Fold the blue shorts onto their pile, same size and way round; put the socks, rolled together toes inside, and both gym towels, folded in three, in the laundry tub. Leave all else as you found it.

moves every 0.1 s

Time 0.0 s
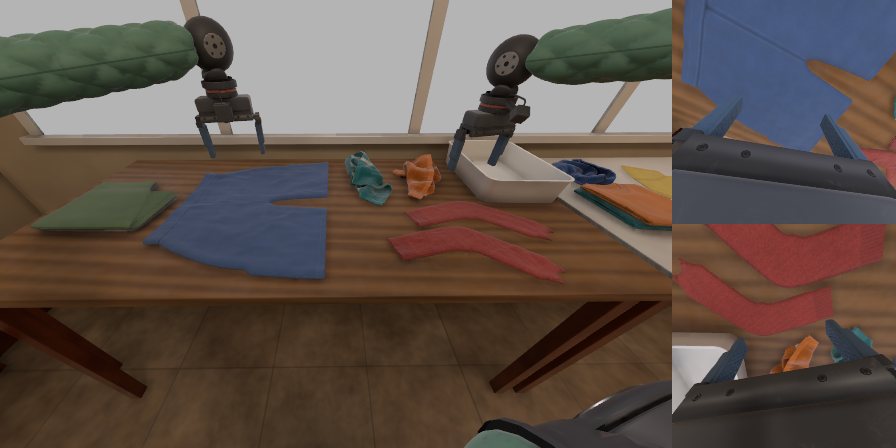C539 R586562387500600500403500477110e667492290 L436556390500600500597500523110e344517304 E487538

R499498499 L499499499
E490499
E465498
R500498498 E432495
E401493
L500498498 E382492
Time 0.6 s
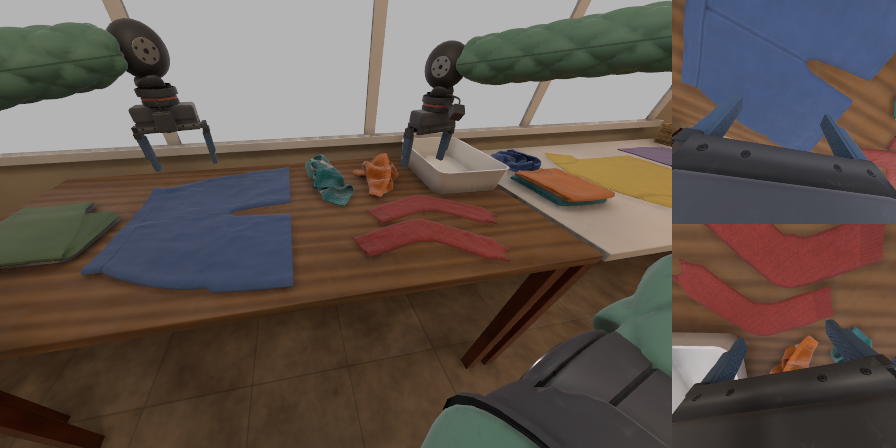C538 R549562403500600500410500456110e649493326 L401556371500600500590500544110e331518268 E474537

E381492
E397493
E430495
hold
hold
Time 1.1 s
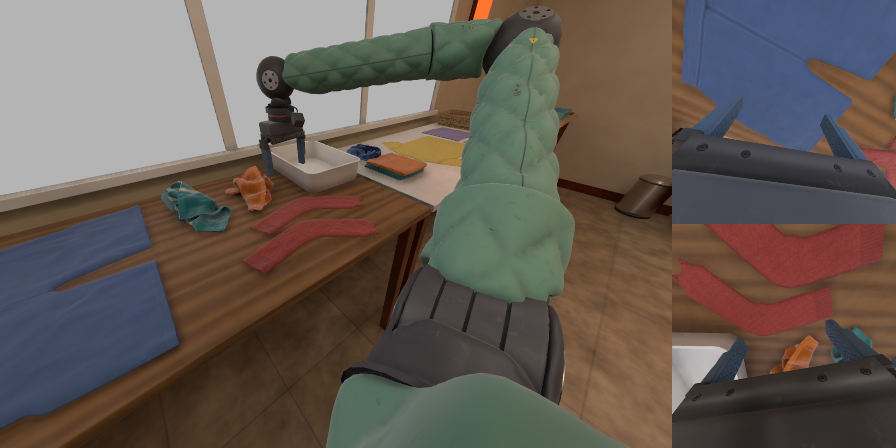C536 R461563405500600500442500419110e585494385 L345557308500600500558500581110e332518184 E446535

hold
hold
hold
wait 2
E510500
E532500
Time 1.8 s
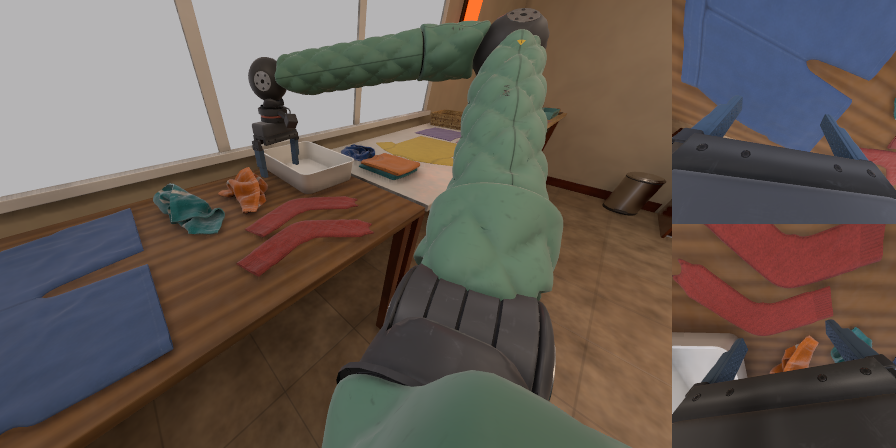C536 R461563405500600500442500419110e585494385 L345557308500600500558500581110e332518184 E446535

E565500
E598500
E626500
E644500
E653500
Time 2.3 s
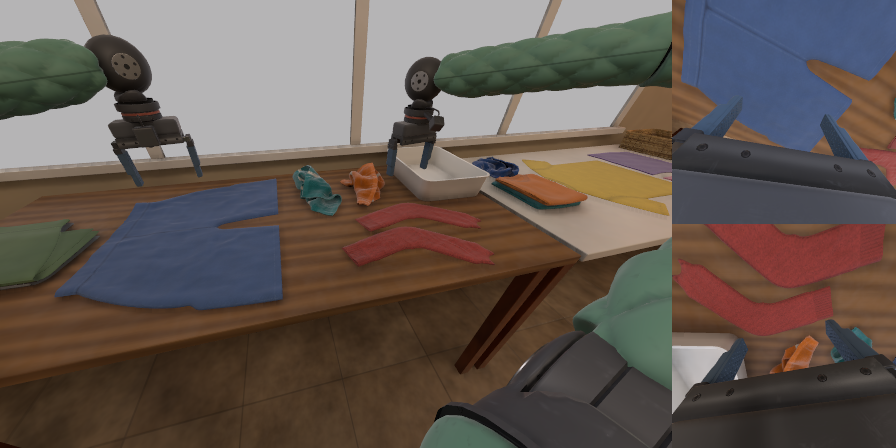C536 R564563397500600500407500464110e657493313 L414557379500600500593500536110e335518282 E479535

E648500
E631500
E604500
E569500
hold
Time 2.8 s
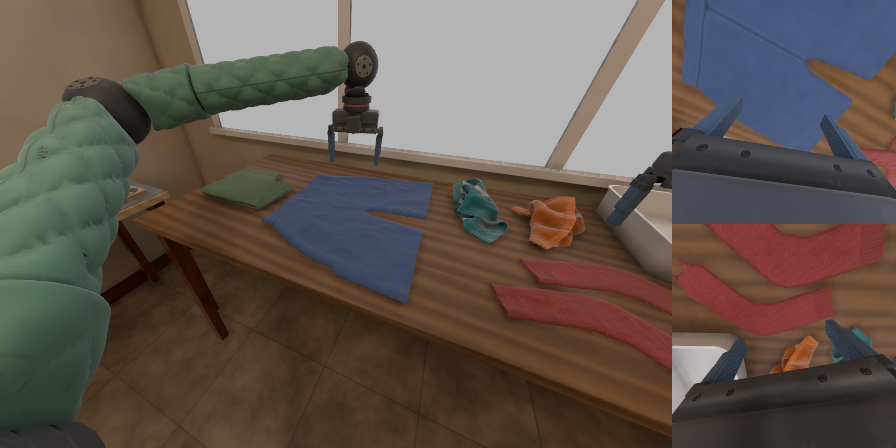C536 R648563332500600500403500522110e678494209 L514557401500600500597500478110e394518365 E513535

hold
hold
hold
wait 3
R499499499
hold
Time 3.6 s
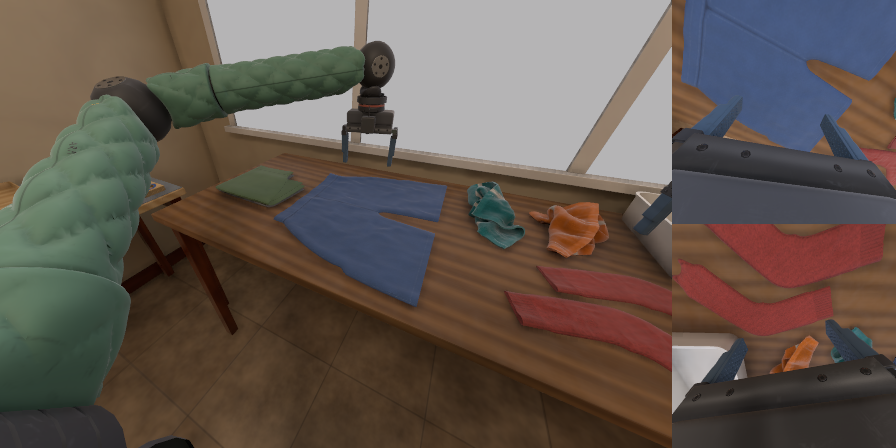C536 R651563327500600500403500525110e677494204 L519557400500600500597500475110e398518368 E515535

Re500496508 Le504501503
hold
Re501492508 L499499499e504499503
Re501492509 Le503498503
Re502490509 Le503496503
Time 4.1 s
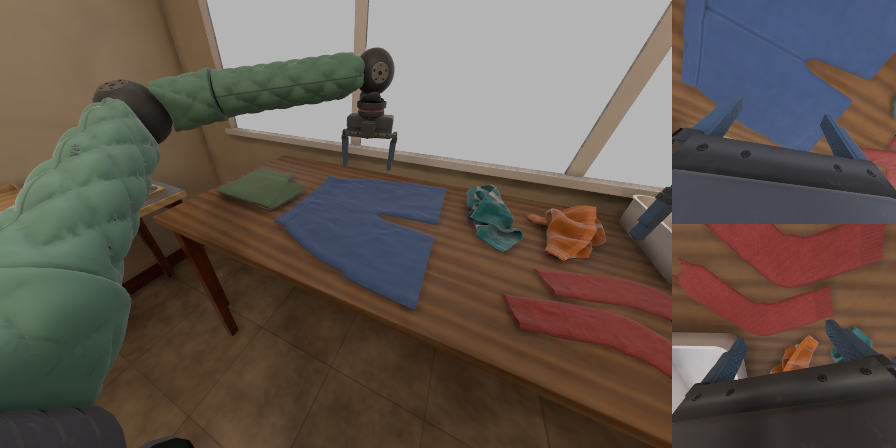C536 R651567327500600500403500525110e678495204 L519560400500600500597500475110e398520368 E515535

Re502491509 L498500499e503497503
Re502489509 Le503496504
Re502489510 Le503496504
R499499499e502488510 Le503495504
Re502487510 Le503494504
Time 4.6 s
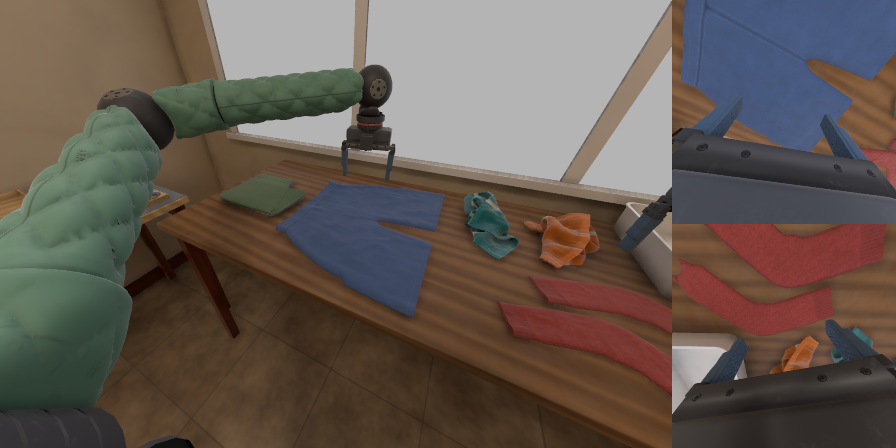C536 R651574327500600500403500525110e679498205 L519568400500600500597500475110e397524369 E515535

Re502485511 L499499500e503493504
Re502485511 Le503493504
Re503484512 Le503492504
Re503483512 Le503491504
Re502483513 Le503491504
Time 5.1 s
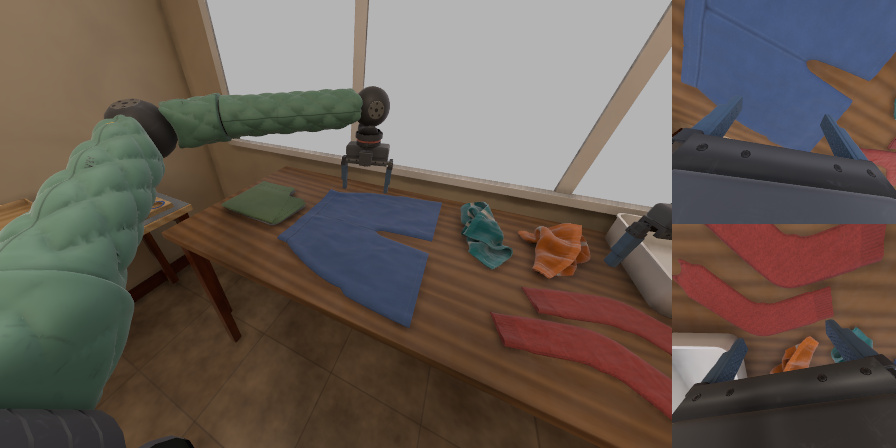C536 R651585327500600500403500525110e680501206 L519578400500600500597500475110e397529370 E515535

Re502483513 Le503492504
Re502483513 Le504492504
Re502483513 Le504492504
Re502483514 Le504492504
Re502483514 Le504492504
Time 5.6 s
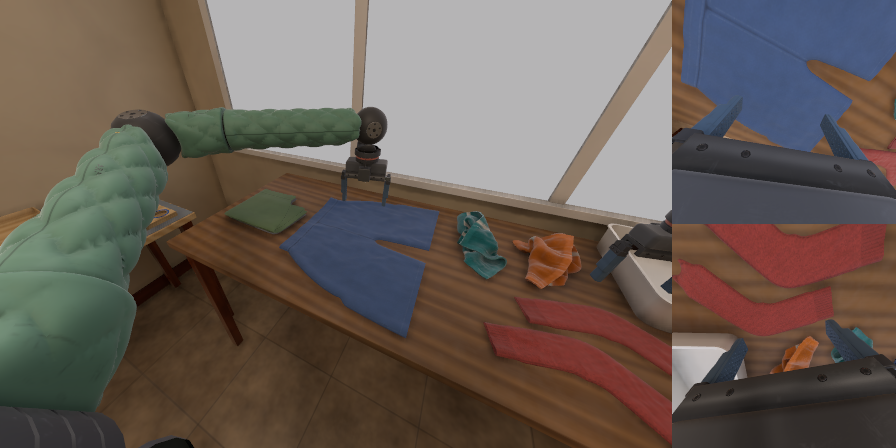C536 R651595327500600500403500525110e682503209 L519589400500600500597500475110e396534371 E515535

Re502482514 Le504492504
Re502482515 Le504491504
Re502482516 Le505491504
Re502482516 Le505491504
Re501481516 Le505491503
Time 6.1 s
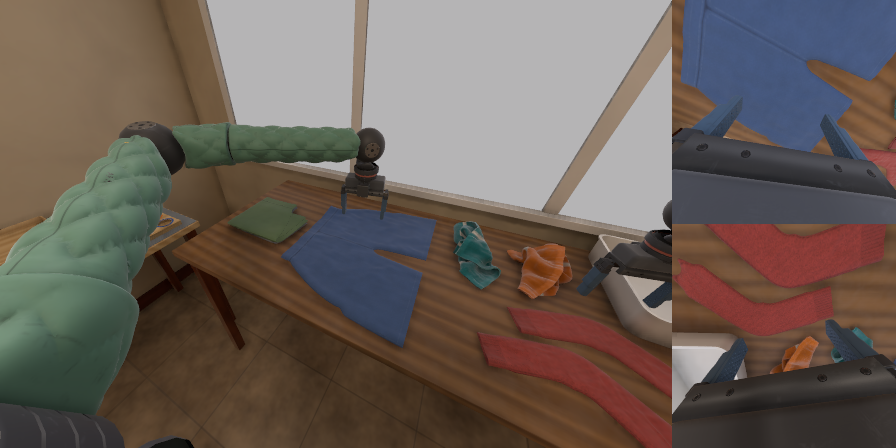C536 R651607327500600500403500525110e683507212 L519601400500600500597500475110e396539371 E515535

Re501482516 Le505491503
Re501483516 Le505492503
Re501484517 Le505492503
Re501484517 Le505493503
Re501484517 Le506493503
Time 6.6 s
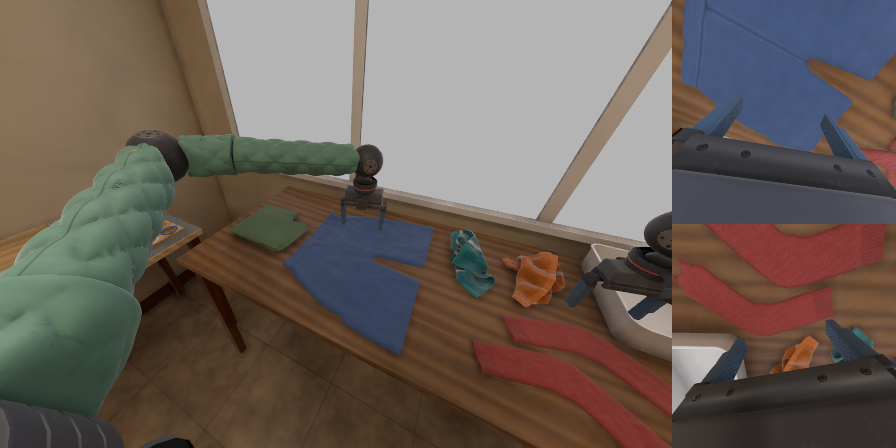C536 R651618327500600500403500525110e684509216 L519611400500600500597500475110e396544372 E515535

Re501484517 L499498499e506493503
Re501484518 Le506492503
Re501483519 Le506491503
Re501482520 Le506491503
Re500483520 Le506492503
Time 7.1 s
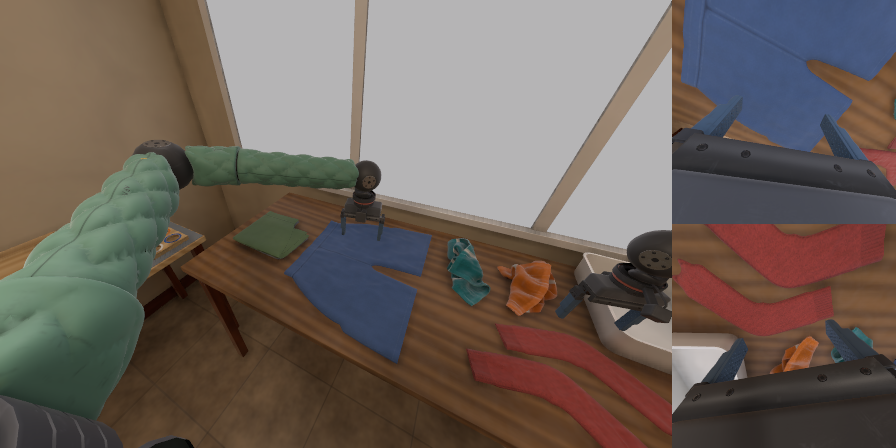C536 R651629326500600500403500525110e685511221 L519622400500600500597500475110e396549372 E515535

R498497499e500486518 Le506493503
Re500489516 Le506495502
R499497499e500490515 Le506496502
Re500491515 Le506498502
hold
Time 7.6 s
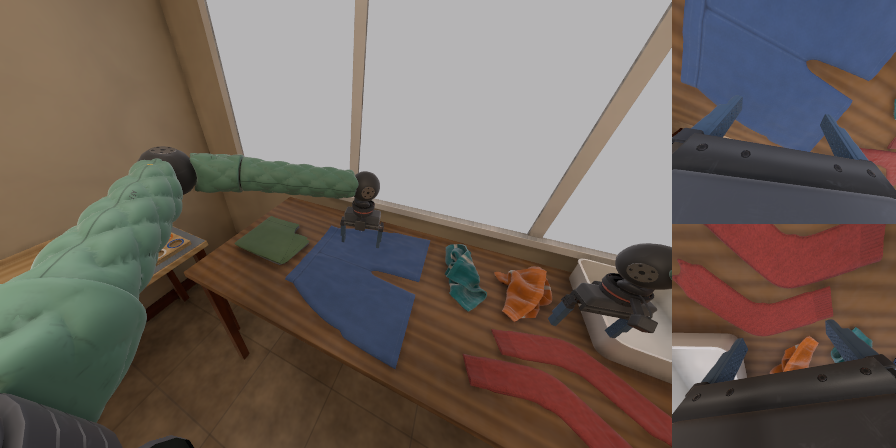C536 R651636326500600500403500525110e685513224 L519630400500600500597500475110e397552373 E515535

Re499494513 Le506499502
L498497499
Re499495513 Le506498502
hold
hold
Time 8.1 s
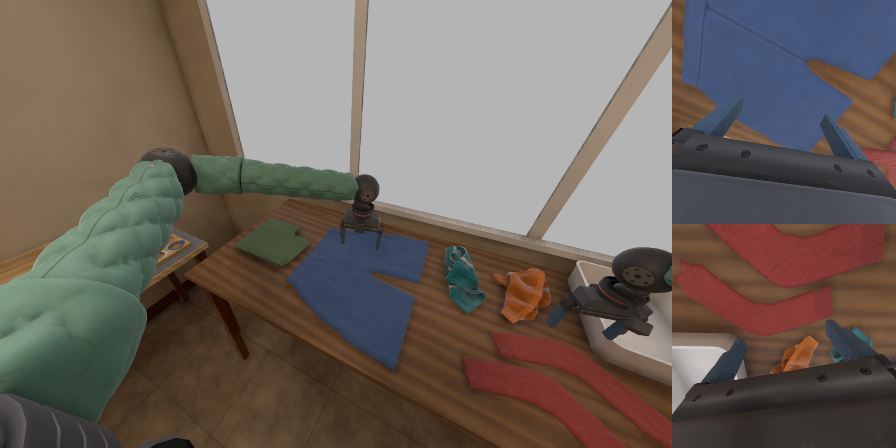C536 R651638326500600500403500525110e685513226 L519631399500600500597500475110e397553373 E515535

hold
hold
R499497499
B502504498
B506511495
B512520490
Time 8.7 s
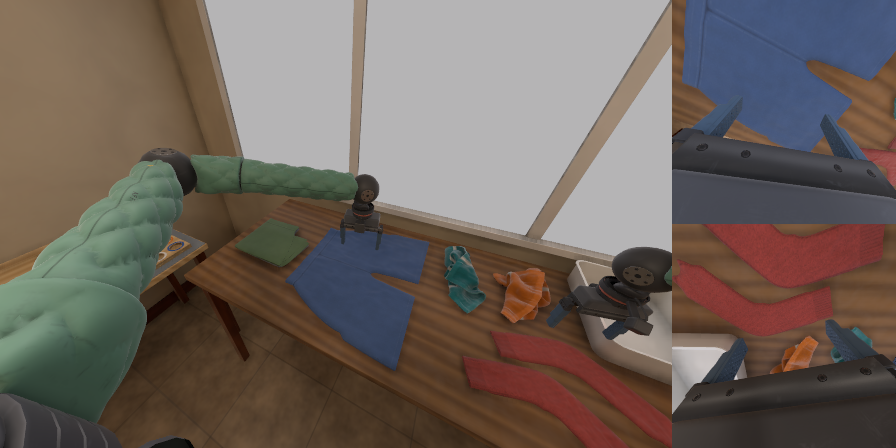C536 R650638327500600500403500525110e684513227 L518631400500600500597500475110e396553374 E515535

L497500502 B517529486
B522537483
B527545480
B529549477
B532553474
